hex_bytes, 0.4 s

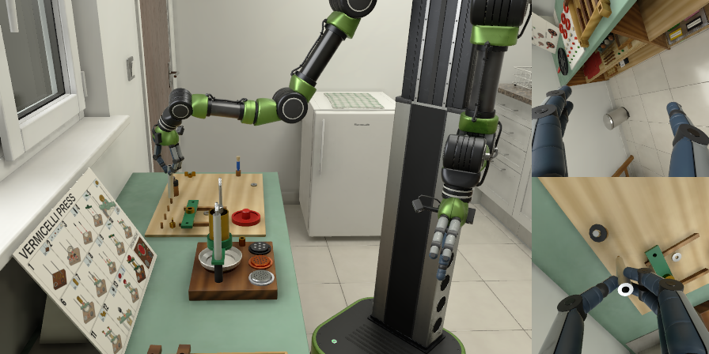R -314 549 1437, 3 100 -1, 90 -3 -43, 5, tips 0 -10 144, 12 13 146, -12 13 146. L 364 515 821, -34 70 -63, 33 71 62, 126, tips 0 75 145, 12 -74 147, -12 -74 147. Base. Camera 683, 0 37 93, 100 -1 0

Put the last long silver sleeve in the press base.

60DB005877E380D650FFF800800800800800800800800800800800800800800800000800800800800800800800800800800800800
